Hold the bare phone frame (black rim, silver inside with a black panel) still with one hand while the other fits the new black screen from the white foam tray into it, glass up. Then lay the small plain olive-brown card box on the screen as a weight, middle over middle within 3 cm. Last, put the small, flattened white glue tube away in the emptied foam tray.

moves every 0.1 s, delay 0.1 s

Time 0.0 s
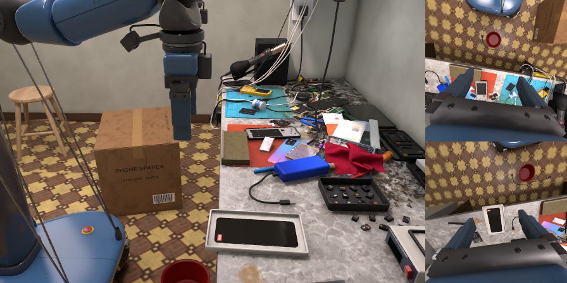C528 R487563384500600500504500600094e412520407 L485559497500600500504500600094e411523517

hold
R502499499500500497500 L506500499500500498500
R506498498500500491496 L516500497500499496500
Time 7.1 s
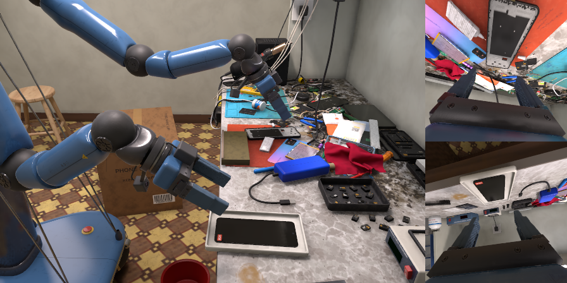C528 R505597376584553492509500600076e391604410 L552601483556583502491504599085e444567505

R500517500e500520500 L499517500e500519500
R499512500e502518499 L499512500e501517500
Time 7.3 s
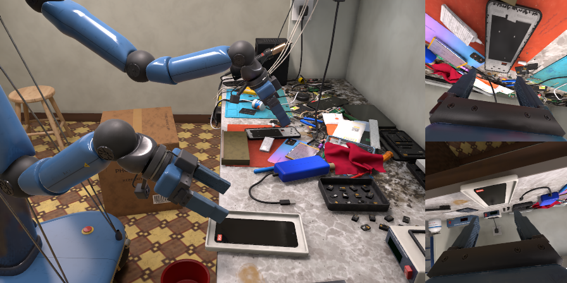C528 R505601376584553492509500600076e391607410 L552604483556583502491504599085e444569505

R499507500e502512499 L500506500e501511500
R500502500
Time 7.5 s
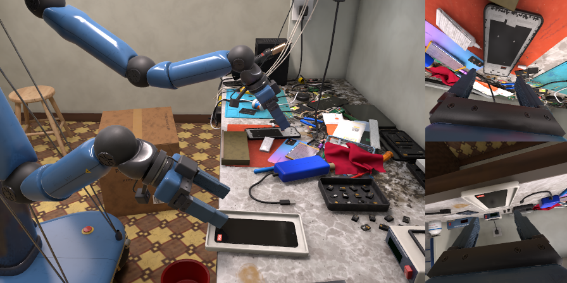C528 R505603376584553492509500600076e392611409 L552607483556583502491504599085e444573505

hold
hold
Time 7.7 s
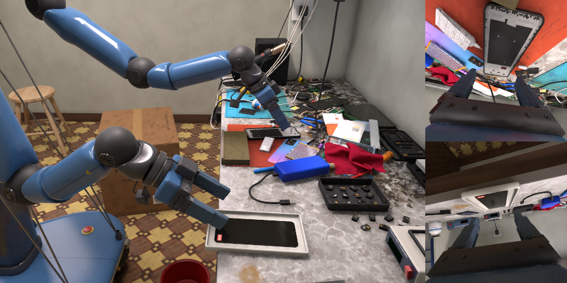C528 R505603376584553492509500600076e392612409 L552607483556583502491504599085e445574505

hold
hold
R499508500500500499500 L505504501
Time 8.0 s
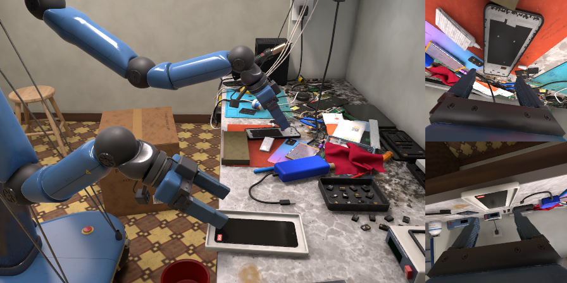C528 R505603376584553492509500600076e392612409 L552607483556583502491504599085e445574505

R499515500500500498500 L511506502
R499519500500500498500 L516508502
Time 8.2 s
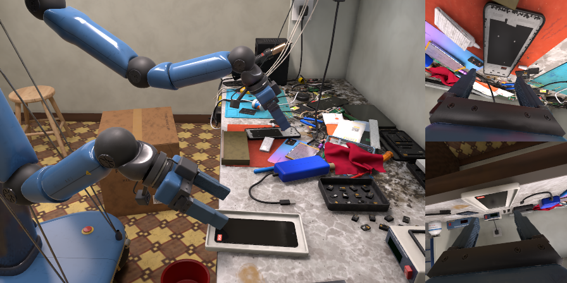C528 R505604376585553492509500600076e391612410 L553608483556583502491504599085e445573505

R499519500500500498500 L518510502
R499516500 L514510502
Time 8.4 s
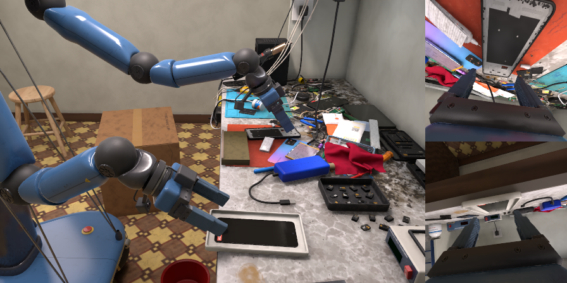C528 R505609376585551492509500600076e389613411 L557609483556583502491504599085e448569505

R499512500 L509509501
R499506500 L505508500
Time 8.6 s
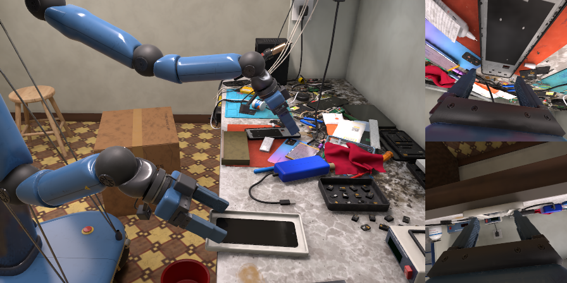C528 R505613376586551492509500600076e386613412 L561612484556583502491504599085e451562505

L502507500
L501504500
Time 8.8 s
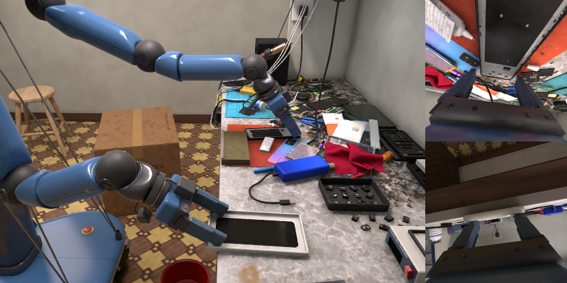C528 R504614376586550492509500600076e386613412 L562614484556583502491504599085e452561505

L500502500
hold
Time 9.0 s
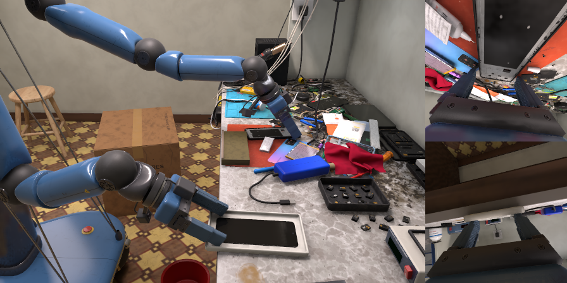C528 R504614376586550492509500600076e386613412 L562614484556583502491504599085e452560505

R501501500500500500479 L500501500500500500487
hold
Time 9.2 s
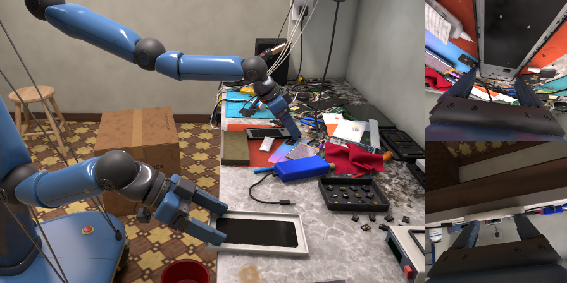C528 R504614376586550492509500600076e386613412 L562614484556583502491504599085e452560505

hold
hold
